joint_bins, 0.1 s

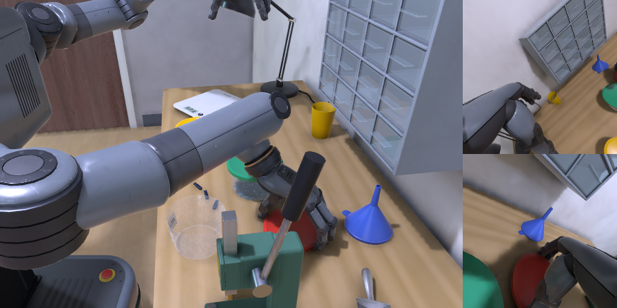R joints 74 46 -71 84 -134 79 -97, 650 -103 13, 4 -2 -100, 91 -42 4, 96, tips 17 -21 117, 29 101 125, 6 102 124, -17 96 121. L joints 52 74 -13 120 75 -100 47, 543 274 314, 0 0 -100, -100 0 0, 96, tips 17 13 122, 29 -106 123, 6 -107 125, -18 -107 121. Torso joints 396. Camera 539 -606 491, -2 84 -54, 100 1 -1

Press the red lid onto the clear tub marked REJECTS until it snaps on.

128 128 128 128 128 128 128 241 128 128 128 128 128 128 128 128 128 128 128 128 128 128 128 128 128 128 128 255 128 128 128 128 128 128 128 128 128 128 128 128 128
